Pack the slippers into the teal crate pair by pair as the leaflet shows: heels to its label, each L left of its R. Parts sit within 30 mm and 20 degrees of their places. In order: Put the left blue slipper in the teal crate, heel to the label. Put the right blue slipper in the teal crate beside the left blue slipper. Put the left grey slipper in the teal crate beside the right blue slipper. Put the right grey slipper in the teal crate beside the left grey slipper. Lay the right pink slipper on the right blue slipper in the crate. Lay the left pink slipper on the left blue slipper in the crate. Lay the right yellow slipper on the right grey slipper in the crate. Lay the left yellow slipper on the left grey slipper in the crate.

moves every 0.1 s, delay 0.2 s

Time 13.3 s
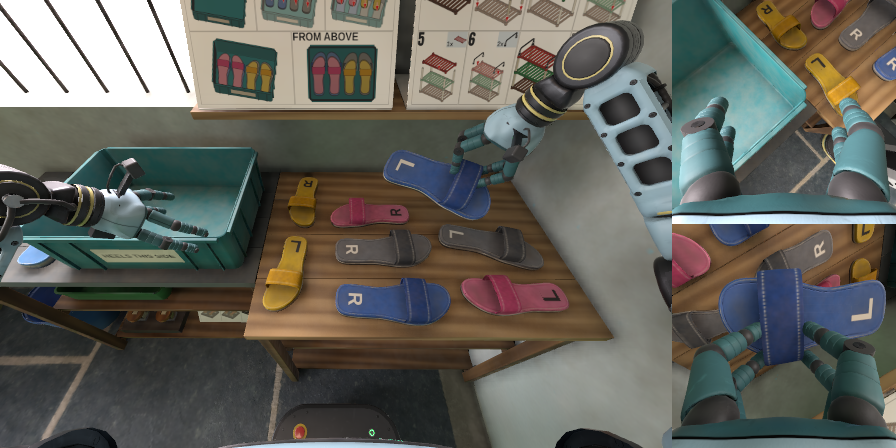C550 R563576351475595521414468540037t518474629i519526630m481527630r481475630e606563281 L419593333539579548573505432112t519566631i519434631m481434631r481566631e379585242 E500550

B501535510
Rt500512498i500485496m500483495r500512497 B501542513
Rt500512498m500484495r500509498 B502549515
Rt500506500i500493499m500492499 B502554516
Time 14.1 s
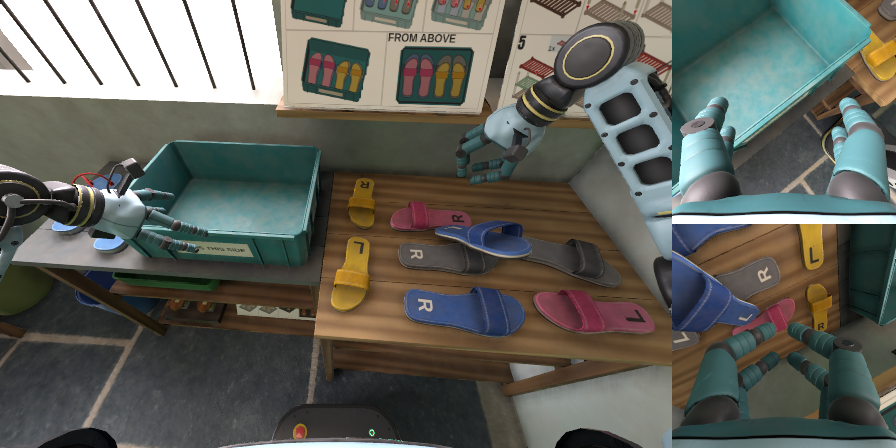C550 R563576351475595521414469540018t518481630i519515629m481515629r481484629e610563280 L420593333540578548573504432112t519566631i519434631m481434631r481566631e383585241 E500550

hold
Rm500501500
hold
hold
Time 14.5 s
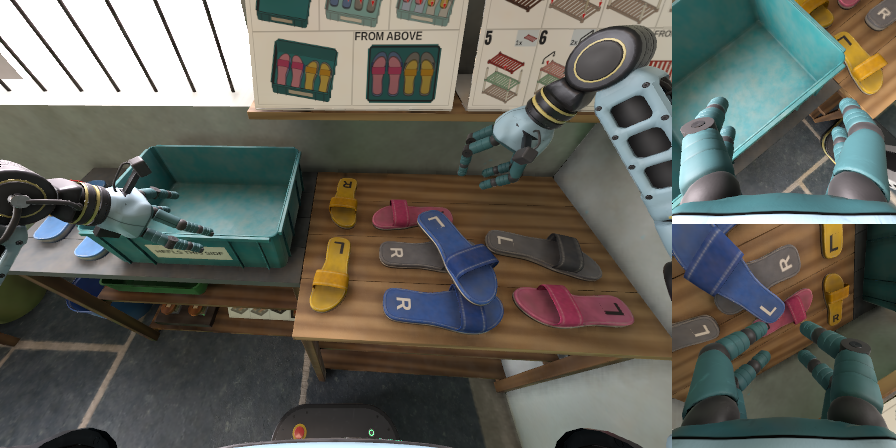C550 R563578351472594521415465540033t518475631i519524631m481524631r481476631e598563279 L419590333537580548572507432112t519566631i519434631m481434631r481566631e370583241 E500550

hold
hold
hold
L502498498 B500500500
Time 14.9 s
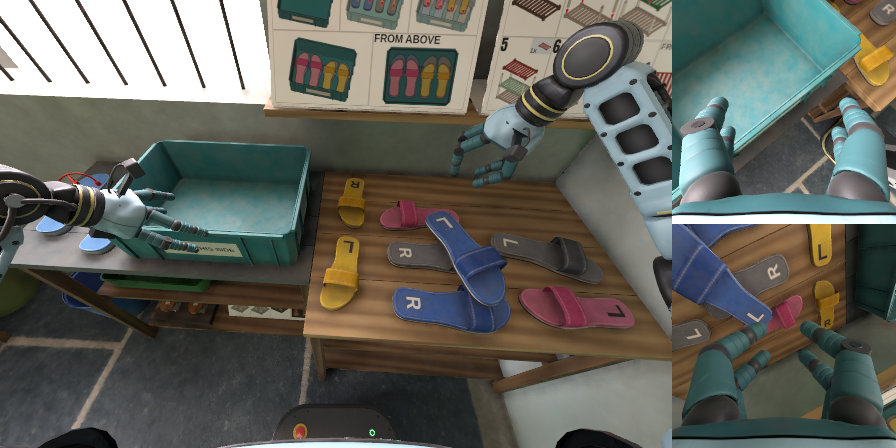C550 R564575352476595521414469540034t518475631i519525631m481525631r481476631e610563281 L421594334541578548573504432112t519566631i519434631m481434631r481566631e383585242 E500550

hold
hold
hold
hold
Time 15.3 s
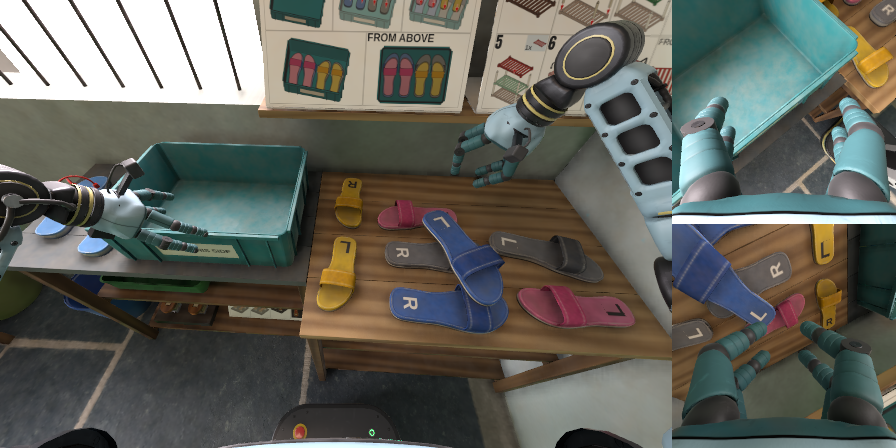C550 R563576351475594521414468540034t518475631i519525631m481525631r481476631e607563281 L420593333540578548573505432112t519566631i519434631m481434631r481566631e380585242 E500550

hold
B499503498
B497511495
B495521490
